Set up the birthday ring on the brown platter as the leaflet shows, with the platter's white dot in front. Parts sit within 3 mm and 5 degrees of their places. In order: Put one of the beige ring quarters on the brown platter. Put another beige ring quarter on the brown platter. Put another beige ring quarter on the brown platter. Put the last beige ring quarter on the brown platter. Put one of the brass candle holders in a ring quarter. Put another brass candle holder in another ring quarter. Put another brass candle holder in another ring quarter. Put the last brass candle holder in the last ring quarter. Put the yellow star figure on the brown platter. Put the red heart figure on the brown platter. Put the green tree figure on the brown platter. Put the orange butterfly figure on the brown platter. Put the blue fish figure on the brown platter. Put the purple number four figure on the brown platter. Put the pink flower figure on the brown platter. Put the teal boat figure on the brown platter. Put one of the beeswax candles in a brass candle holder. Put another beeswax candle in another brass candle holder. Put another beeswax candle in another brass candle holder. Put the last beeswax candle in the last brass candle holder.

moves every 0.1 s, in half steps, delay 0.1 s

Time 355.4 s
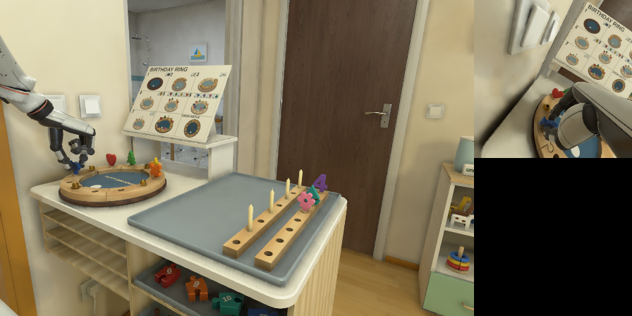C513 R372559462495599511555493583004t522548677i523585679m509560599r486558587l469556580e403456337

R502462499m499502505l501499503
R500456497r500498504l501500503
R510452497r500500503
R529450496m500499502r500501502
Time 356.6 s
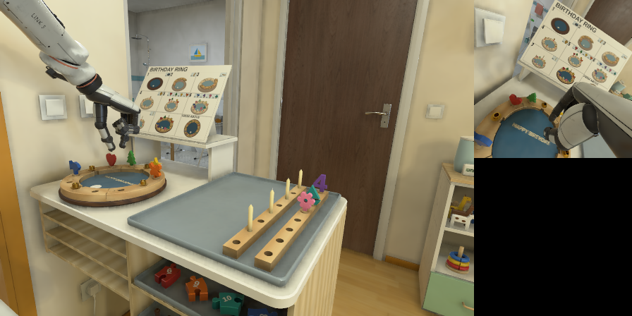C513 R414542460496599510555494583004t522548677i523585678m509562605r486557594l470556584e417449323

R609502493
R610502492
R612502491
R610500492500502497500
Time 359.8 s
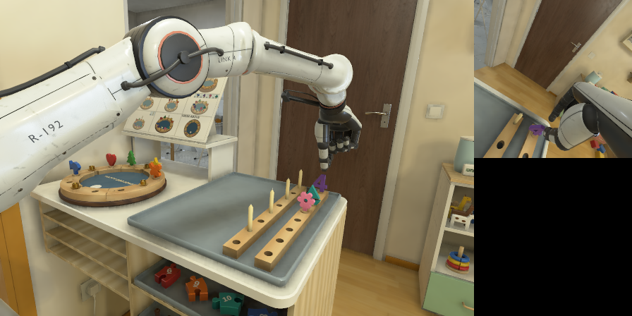C513 R571549451504600505556493583004t521548677i523585678m509562605r486557594l470556584e477488349

hold
hold
R496520501
R492540503
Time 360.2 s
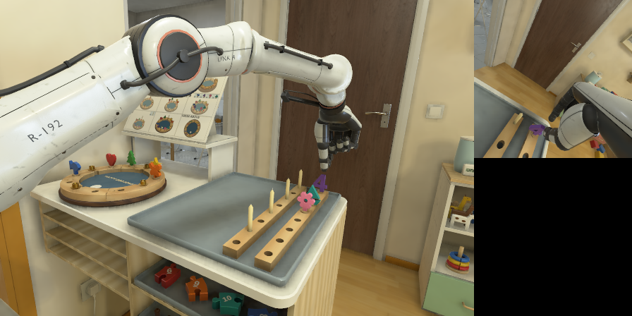C513 R570550451504600506556493583004t521548677i523585678m509562605r486557594l470556584e477488349

R495548504
R500542500
R500540497
R500536497
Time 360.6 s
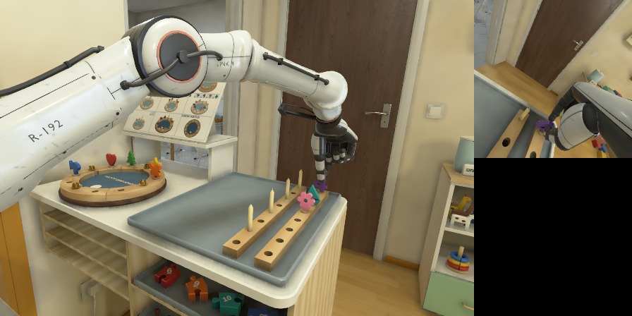C513 R569560452504600505556494583004t521548677i523585678m509562605r486557594l470556584e476488350

R500524497
hold
hold
hold
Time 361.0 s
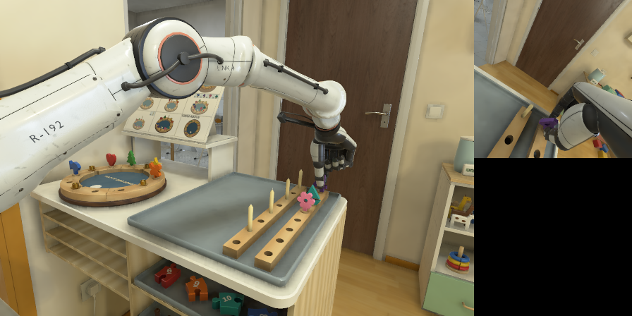C513 R569563452504600505556493583004t521548677i523585678m509562605r486557594l470556584e477488350

hold
Rt500505500i500494500
hold
Rt500505500i501493500
Rt500502500i501495500
Rt500503499i501495498m500500499
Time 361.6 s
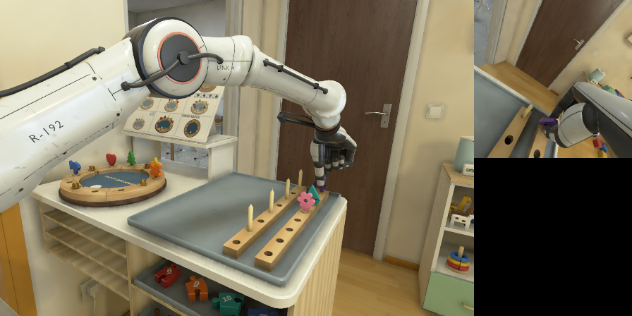C513 R569563452504600505556493583000t522552677i523581679m509562605r486557594l470556584e477488350

Rt500507497i501492496m500500496r500501496l500500497
Rt501511496i501490496m500499495r500500496l501500496
Rm500500495r500500496
R502494499m500500495r500500496l501501496
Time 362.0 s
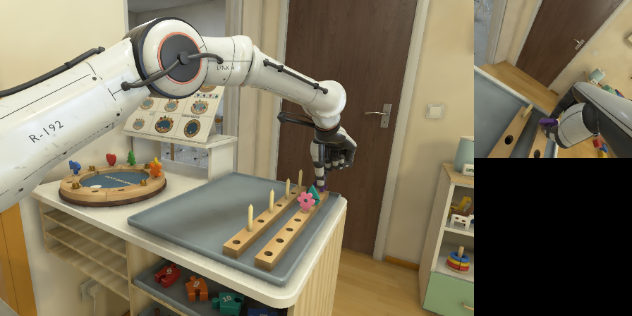C513 R569563452504600505556493583000t521553676i523579678m509561601r486557590l470556581e477488350

R502486499m500500496r500500496
R500478497m500500496r500501496l501501497
R500474497m500500496r500501496l500501497
R493468497
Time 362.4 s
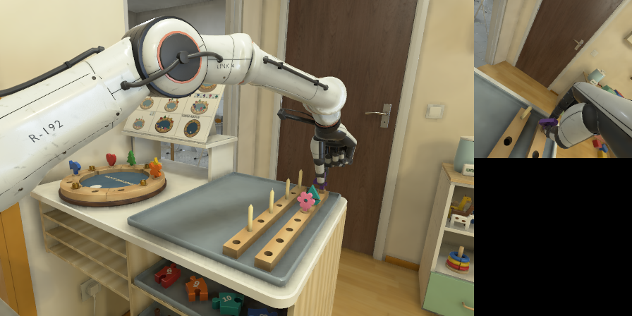C513 R569561452504600506556493583000t521553676i523579678m509562597r486557586l470557578e476488350

R476460498m500500496r499501496l500501497
R448456496m500500496l500501497
R418462495
R402478494m500501497r500502498l500501498
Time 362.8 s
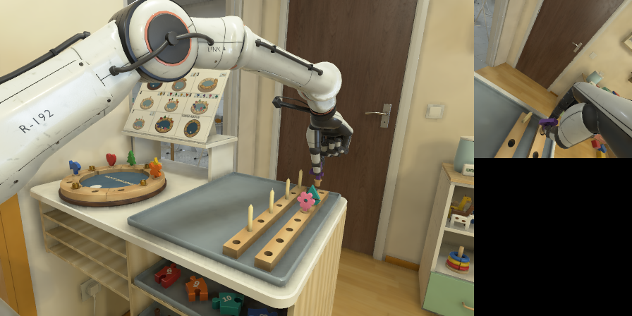C513 R561551452504600506556493583000t521553676i523579678m509562592r486558581l469558574e468476346

R397488493
R394496493
R395498494
R392500494
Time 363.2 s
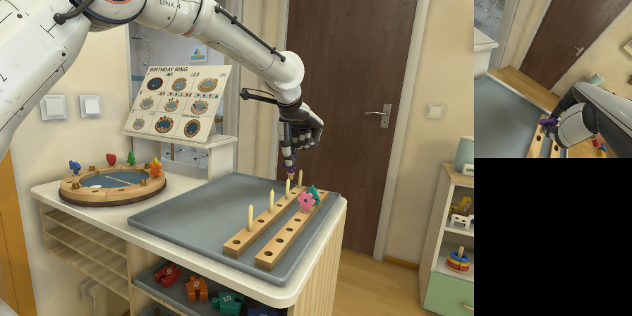C513 R541548451505600506556492582000t521553676i523579678m509563590r486560580l469559572e457466341

R395500494
R392500494
R392500494
R395500494
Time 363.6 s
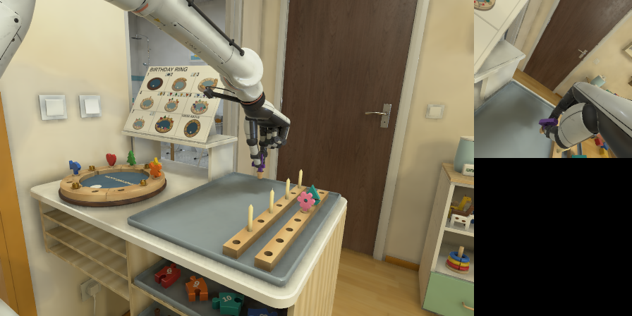C513 R517548451505600506556492582000t521553676i523579678m509563590r486560580l469559572e443457334

R393500496
R393500496
R395500494
R397500493
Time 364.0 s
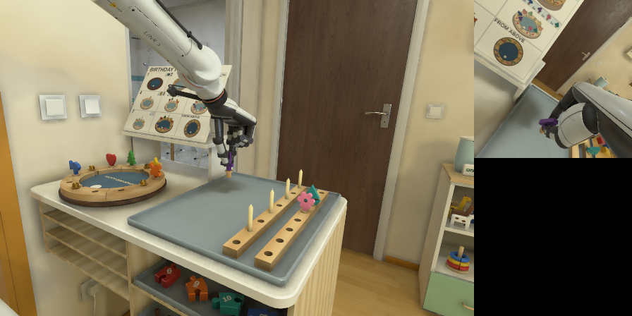C513 R493548450505600506556492582000t521553676i523579678m509563590r486560580l469559572e433452327

R393500496500498503500
R393500496
R395500494
R395500494
